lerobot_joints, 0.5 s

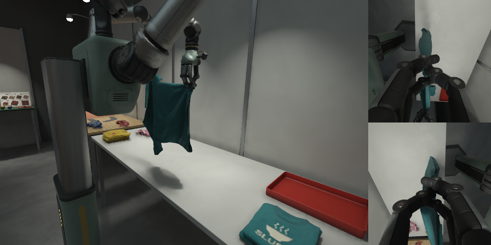R joints 156 40 -118 130 -73 49 -5, 365 -183 529, -1 0 -100, -100 0 1, 0, tips 0 1 141, 23 -6 142, 0 16 149, -23 -6 142. L joints 167 30 -121 117 -74 62 -12, 366 153 619, 0 0 -100, 100 0 0, 0, tips 0 -1 142, 23 8 141, 0 -16 149, -23 7 141. Torso joints 879. Base. Camera -220 -789 533, 65 72 -22, 74 -67 1
{"right_j1.pos": 155.8, "right_j2.pos": 40.2, "right_j3.pos": -117.7, "right_j4.pos": 130.0, "right_j5.pos": -72.7, "right_j6.pos": 48.6, "right_j7.pos": -5.2, "right_grip.pos": 0, "right_thumb_x.pos": 0.0, "right_thumb_y.pos": 0.8, "right_thumb_z.pos": 140.9, "right_index_x.pos": 23.0, "right_index_y.pos": -5.7, "right_index_z.pos": 141.7, "right_middle_x.pos": 0.0, "right_middle_y.pos": 15.5, "right_middle_z.pos": 149.4, "right_ring_x.pos": -23.0, "right_ring_y.pos": -5.8, "right_ring_z.pos": 141.6, "left_j1.pos": 166.5, "left_j2.pos": 29.8, "left_j3.pos": -120.7, "left_j4.pos": 117.5, "left_j5.pos": -74.5, "left_j6.pos": 62.4, "left_j7.pos": -12.0, "left_grip.pos": 0, "left_thumb_x.pos": 0.0, "left_thumb_y.pos": -1.5, "left_thumb_z.pos": 142.0, "left_index_x.pos": 23.0, "left_index_y.pos": 7.8, "left_index_z.pos": 141.2, "left_middle_x.pos": 0.0, "left_middle_y.pos": -15.6, "left_middle_z.pos": 148.6, "left_ring_x.pos": -23.0, "left_ring_y.pos": 6.6, "left_ring_z.pos": 141.1, "t1.pos": 878.7, "forward.pos": 0.0, "left.pos": 0.0, "turn_left.pos": 0.0}

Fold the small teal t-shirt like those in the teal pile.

{"right_j1.pos": 155.8, "right_j2.pos": 40.2, "right_j3.pos": -117.7, "right_j4.pos": 130.0, "right_j5.pos": -72.7, "right_j6.pos": 48.6, "right_j7.pos": -5.2, "right_grip.pos": 0, "right_thumb_x.pos": 0.0, "right_thumb_y.pos": 13.2, "right_thumb_z.pos": 133.4, "right_index_x.pos": 23.0, "right_index_y.pos": -5.9, "right_index_z.pos": 141.7, "right_middle_x.pos": 0.0, "right_middle_y.pos": -7.6, "right_middle_z.pos": 140.2, "right_ring_x.pos": -23.0, "right_ring_y.pos": -7.1, "right_ring_z.pos": 141.0, "left_j1.pos": 166.6, "left_j2.pos": 29.8, "left_j3.pos": -120.7, "left_j4.pos": 117.5, "left_j5.pos": -74.5, "left_j6.pos": 62.4, "left_j7.pos": -12.0, "left_grip.pos": 0, "left_thumb_x.pos": 0.0, "left_thumb_y.pos": -16.8, "left_thumb_z.pos": 131.9, "left_index_x.pos": 23.0, "left_index_y.pos": 8.2, "left_index_z.pos": 140.4, "left_middle_x.pos": 0.0, "left_middle_y.pos": 5.1, "left_middle_z.pos": 140.4, "left_ring_x.pos": -23.0, "left_ring_y.pos": 6.1, "left_ring_z.pos": 141.3, "t1.pos": 878.8, "forward.pos": 0.0, "left.pos": 0.0, "turn_left.pos": 0.0}
